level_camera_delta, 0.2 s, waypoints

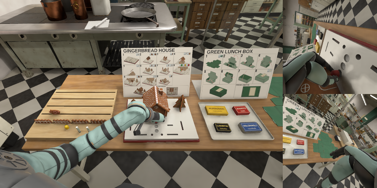R 500 210 134, -1 100 -1, 73 1 68, 81, tips 13 -10 103, 18 89 104, 3 90 105. L 70 588 391, -1 88 47, -100 -1 -1, 6, tips 12 -26 105, 13 -51 105, 6 -38 53. Base. Camera 1487, -1 71 70, 100 1 0

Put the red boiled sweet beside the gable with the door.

R500500500500500500500t500500500 L500510499500500499494t503488497i502512496m500501501 B499500500
